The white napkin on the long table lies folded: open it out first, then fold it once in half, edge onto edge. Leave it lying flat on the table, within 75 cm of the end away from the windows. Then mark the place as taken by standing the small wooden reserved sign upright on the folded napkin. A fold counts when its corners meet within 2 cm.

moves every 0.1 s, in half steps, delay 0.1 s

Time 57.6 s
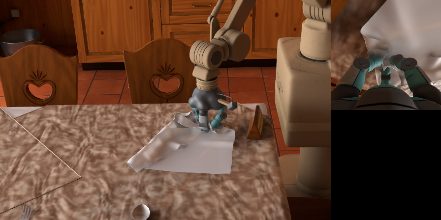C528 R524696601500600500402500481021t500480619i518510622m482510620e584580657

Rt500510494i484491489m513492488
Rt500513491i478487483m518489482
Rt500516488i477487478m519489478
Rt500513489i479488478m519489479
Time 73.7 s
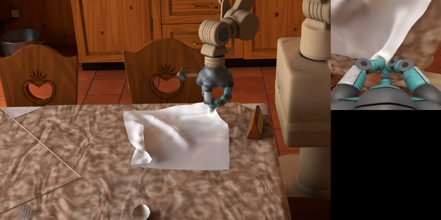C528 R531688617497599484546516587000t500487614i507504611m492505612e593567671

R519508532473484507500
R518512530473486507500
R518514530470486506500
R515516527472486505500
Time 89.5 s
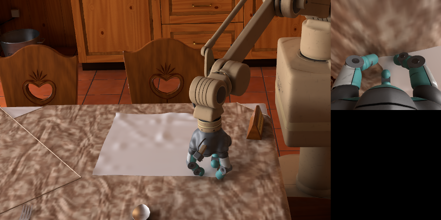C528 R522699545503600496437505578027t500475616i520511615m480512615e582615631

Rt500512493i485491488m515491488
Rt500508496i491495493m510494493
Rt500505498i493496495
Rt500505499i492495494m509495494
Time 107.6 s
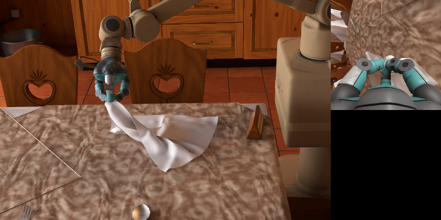C528 R454671600496570429500571570000t500488614i508505612m491505612e554606675

R480472416504522518500
R477490413502522518500
R475506411502524518500
R475526420504524518500
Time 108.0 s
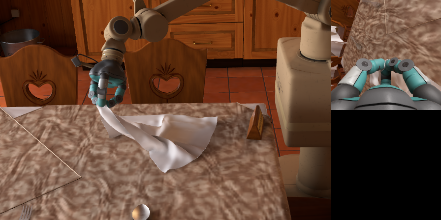C528 R450667582476570433503570571000t500488614i508505612m491505612e558605666

R477538432504522518500
R480544448501518516500
R486542465502514512500t500513490
R494526481500510506500
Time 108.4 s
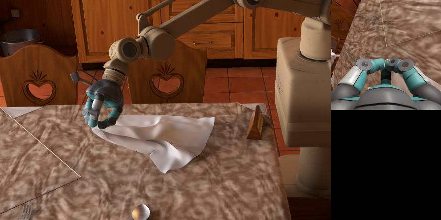C528 R446675569459567439505569572000t500488614i508505612m491505612e558614657

R500510494
Rt500513489
Ri486492485
hold
Rm512493486
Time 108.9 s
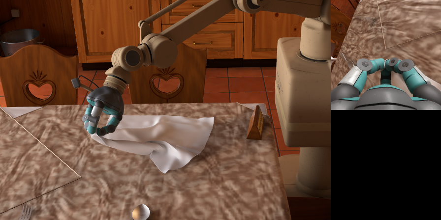C528 R445677567456567440507569572000t500488615i508505612m491505612e559617655

hold
R511496507500498500500
R528490516499496496500
R545486527497494492500
R553488537497492492500
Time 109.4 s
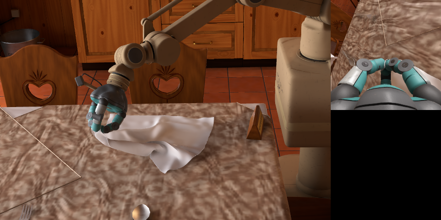C528 R449676569458567439506570572000t500488615i508505612m491505612e560612656

R556492549497490491500
R558496559496490489500
R551502565496490489500
R546508567496488489500
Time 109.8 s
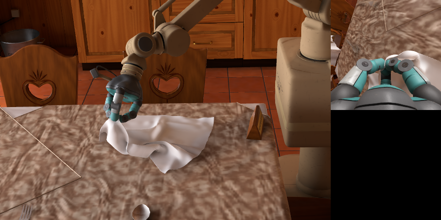C528 R461675580467568434506571570000t500488615i508505612m491505612e564598663

R539516571496488489500
R533522573496488489500
R525530574496488489500
R516538573496490489500
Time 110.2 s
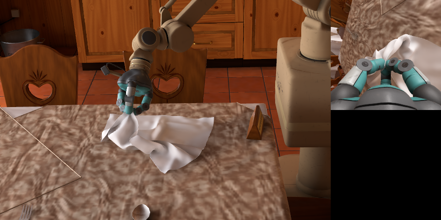C528 R469679596478568430506573568000t500488615i508505612m491505612e565591670

R505542566496490489500
R496546558496490489500
R490544546497490491500
R488538534498492494500
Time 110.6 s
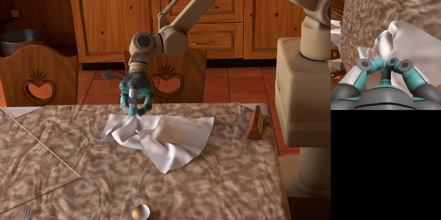C528 R469689609488567427507574567000t500488615i508505612m491505612e560595676

R492524520501496496500
hold
hold
hold
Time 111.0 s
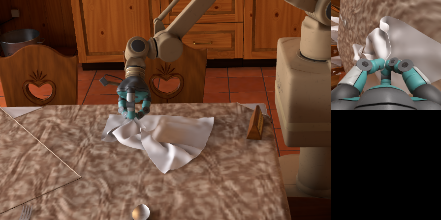C528 R468693612492567426507574567000t500488615i508505612m491505612e556600678

R501500502
R506502511
R511502520
R515502525
R515504525t500513489
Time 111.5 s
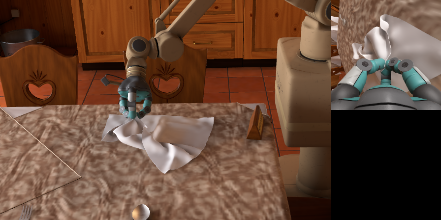C528 R469693615492567426507574567000t500488615i508505612m491505612e556598679

R508502516t500507494i492496492m507496493
Rt500495501i505503502m495503503
Rt500486504i515509506m486508507
Rt500484505i517510507m484509508
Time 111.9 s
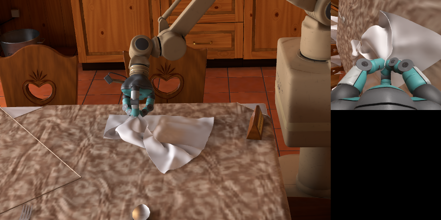C528 R471694618492567426507574567002t500487615i509505613m491505612e556598680

Rt500488504
Rt500495502i507504503m493504503
Rt500499500
R501498502
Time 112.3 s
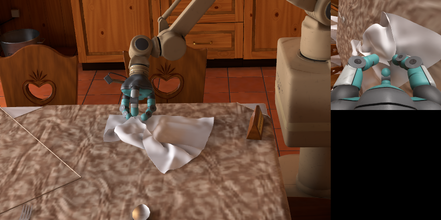C528 R471694618492567426507574567035t500472620i524514619m476514620e556598680

R504496511
R506494523
R506494530
R505490528t500499500
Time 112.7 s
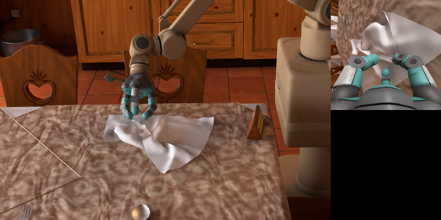C528 R471693621492567426507574567035t500472619i524514620m476514620e557596682

R505470515506500500500
R506448498515500499500t500498500i501501500m499501500
R513434477521500499500i502501500m498501500
R521432457525500498500
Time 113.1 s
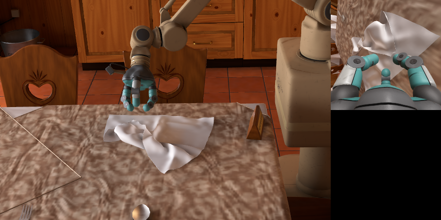C528 R472686623492572431507569572037t500471619i525514620m475514620e563588682

R529440435527498497500t500498500i502501500m498501500
R533452422527498499500
R536466412527500499500t500497500i503502500m497502500
R537476408527500499500t500499500i502501500m498501500
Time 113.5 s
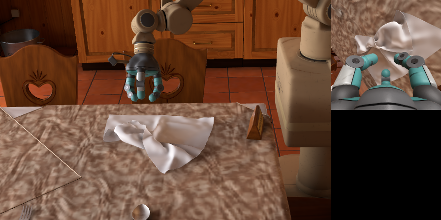C528 R479674609493585447507553584041t500469619i527515620m473515620e571582674

R535486404527500499500t500497500i503502500m497502500
R535496404527500499500i502501500m498501500
R535502404529500499500
R533506404529500499500
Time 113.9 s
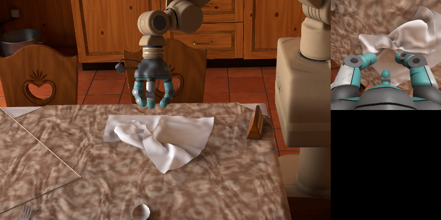C528 R486672591494593463507537593046t500467619i529517620m471517620e574584665

R532510407527500499500
R531514410525498500500
R526516420523498499500
R520516434518500498500
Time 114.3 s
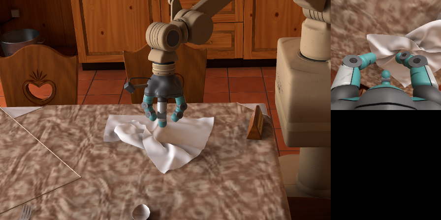C528 R493674571494599484507517598048t500466619i529517620m470517620e575595650

R513510462511500501500
hold
R501498502500500500500
hold
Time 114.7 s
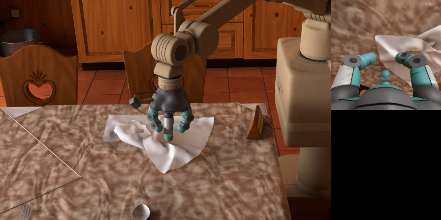C528 R496676562495600493507507600048t500466619i529517620m470517620e574605642

R499502496
R494520483498506501500
R488542470496514501500
R485562463494520500500
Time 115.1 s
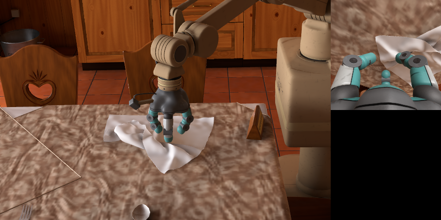C528 R495679560494600492510508599048t500466619i529517620m470517620e573612640

R488572464494520500500
R492566475494518502500
R496552489496514501500
R499530498
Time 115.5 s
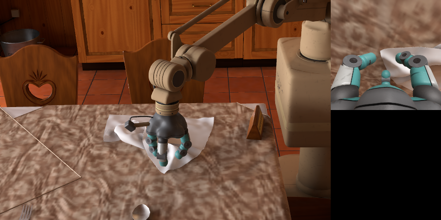C528 R493694553493599489524512596048t500466619i529517620m470517620e571625637

R500518500
R501514502
R501512502t500501500i499499500m502499500
R498514501i498499500m501499500
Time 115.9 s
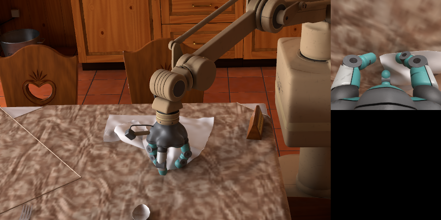C528 R493697553493599489525512596047t500466619i529517620m471517619e571626637

R497514499t500506498i492495497m506496498
R497516499t500503500i498499500m500500501
R499518498498500501500t500504500i497498500m500500502
R499516498t500503501i499499502m499501503
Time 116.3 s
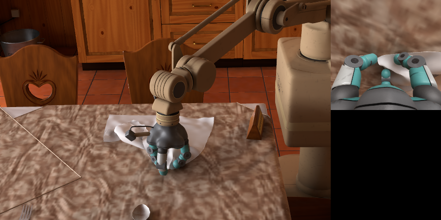C528 R493698553493599490526512596037t500469619i525515618m477513616e571627636

Rt500504501
Rt500504500i499499502m499501503
Rt500504500i498499502m500500503
hold
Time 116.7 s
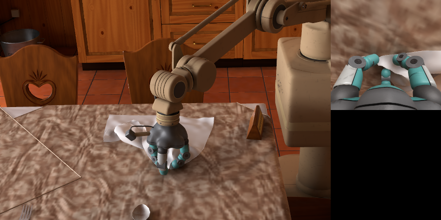C528 R493698554492599489526512596031t500474620i523513618m479512617e571627637

Ri498499501m500500502
Rt500508496i493496496m505497497
Rt500515491i484491488m513492490
Rt500520485i479488480m519489482
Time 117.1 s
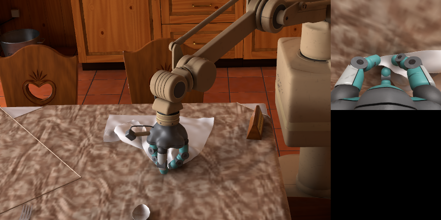C528 R493698554492599490526512596024t500477619i520512617m482510616e571627637

Rt500515488i483490484
Rt500510493i489494490m511493490
R500502500t500507495
Ri489494490
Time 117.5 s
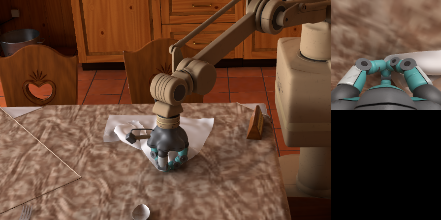C528 R493700553493599489526513596002t500490612i510506611m490506611e571627636

Rt500508494m512493488
R500502500i489493489
Rm513493488
Ri488493488
hold
Rt500508493m513492487
R500500500
R501490502499500503500
R503480501495500504500
R509466503491500505500t500508493
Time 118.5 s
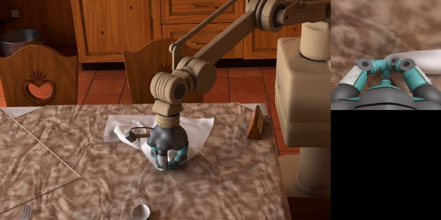C528 R493699553492599488526514596001t500490612i509505612m490506612e571626637

R516460505489500506500i488493487
R523462505491500505500
R523470507493500504500
R514484504
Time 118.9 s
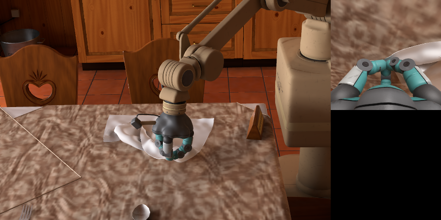C528 R497691554488597481525521594001t500491612i509505612m490506612e574611639

R505494503
hold
hold
R518492496496500501500
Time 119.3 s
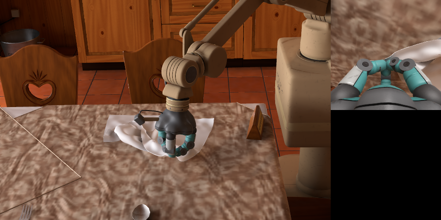C528 R498690554487597480525523594001t500491612i509505612m490506612e575607640

R537488490492500501500
R554484490487502500500
R561482499485502501500
R566480514485502501500
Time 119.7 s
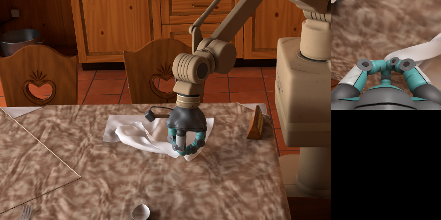C528 R506687553487595473526529592001t500491612i509505612m490506612e579600642

R565480529485504499500
R557486544483504499500
R546490556483502499500
R536496564485502499500
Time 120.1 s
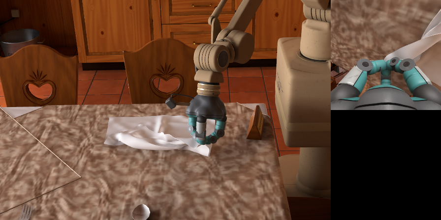C528 R519684560486591462528540587001t500491612i509505612m490506612e587585649

R530500570485502499500
R524502572485502499500
R518504574485502499500
R514506573485502499500
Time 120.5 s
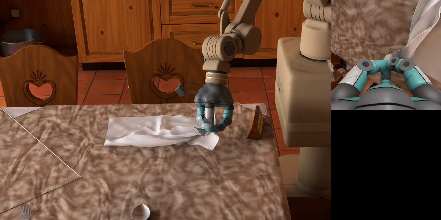C528 R525684575485586452529550581001t500491612i509505612m490506612e590575658

R512508574485504499500
R511508572485504499500
R510510566485502501500
R508508556487502500500m514492486
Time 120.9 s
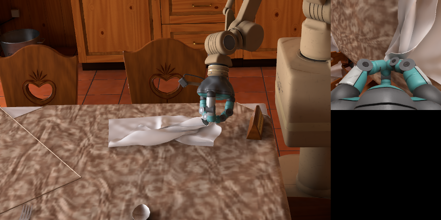C528 R528686593484579441531561573001t500491612i509505612m490506612e589571667

R504508545491502499500
R503504527496500499500
hold
hold
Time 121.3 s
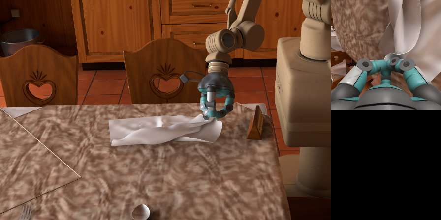C528 R528687599484576438532564570001t500491612i509505612m490506612e588571669

R500500500
hold
R501500504
R505502515501500497500
R510504528501502496500
R511506540502502493500
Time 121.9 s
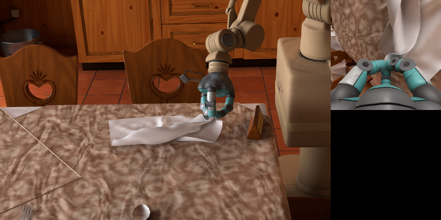C528 R529688601485577438533563570001t500491612i509505612m490506612e588570670

R513508546502502493500
R515512550502502493500
R513516551502502493500
R511518547502502493500
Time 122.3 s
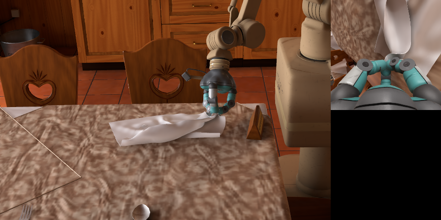C528 R531690610487578439536561570001t500491612i509505612m490506612e587570673

R508518542502502493500
R507516534502502493500
R504516526503500495500
hold
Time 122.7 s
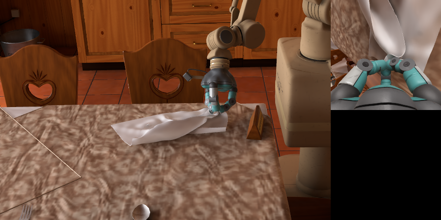C528 R533693619490579440540558570001t500491612i509505612m490506612e584571676

R501502504
hold
hold
R499492503m514492487
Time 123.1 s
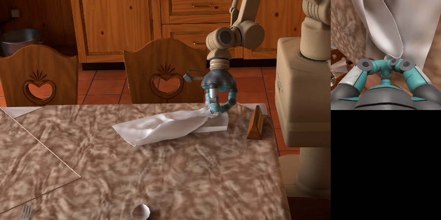C528 R533695620491580440541557571001t500491612i509505612m490506612e583571676

R500486506t500503498i492496493m509495493
R501488508t500491505i504502503m497502503
R500492506t500487507i510506507m491505507
R500492506t500482507i514508507m486508507
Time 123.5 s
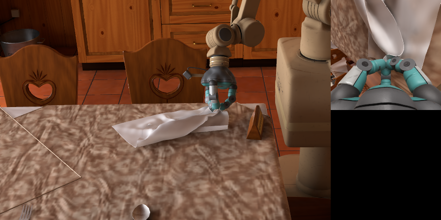C528 R533693622491580441541557571009t500484616i512507614m487507615e585570677

R503488508t500485504i515508506m486508505
R503476514i510506502
R502462518501502497500t500496500i505503501m495503501
R500456513505508496500m498501500
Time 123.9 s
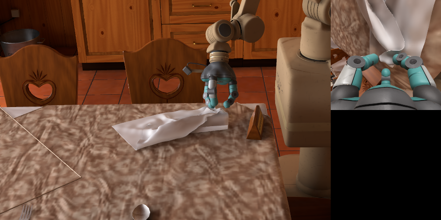C528 R533689624491580441541557571037t500471620i525514619m475514620e587568679

R494456502511512494500t500499500i501501500m499501500
R481452494515516493500
R470450491518520492500
R458454489520522489500
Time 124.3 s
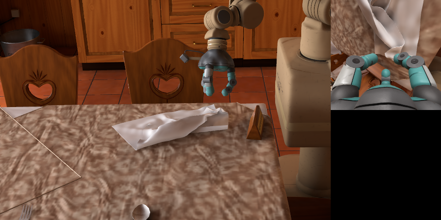C528 R531679624490585449551548571040t500469620i526515619m474515620e597561683

R449458486520524489500
R439466482521524489500
R437474483522524490500t500499500i501501500m499500500
R434482484522524490500
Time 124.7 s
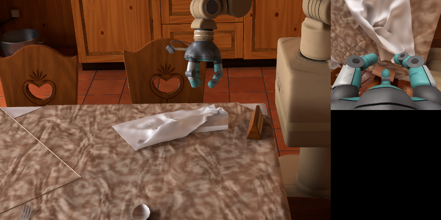C528 R517670621490594468568530567041t500469620i526515619m474515620e598561681

R434486486521524489500
R435492490518520490500
R458496495511512494500
R485498499
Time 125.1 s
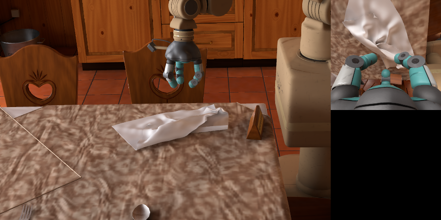C528 R505668618493598481578517560042t500468620i527516619m473516620e591566677

hold
hold
hold
R497502499503480503500
R493502498505454509500
